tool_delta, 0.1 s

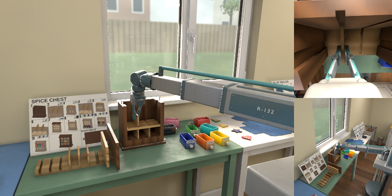R -60 350 1057, -10 96 27, 94 0 35, 7. Base. Camera 1318, 0 23 97, 100 0 0

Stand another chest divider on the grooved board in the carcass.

R503502502500500500493
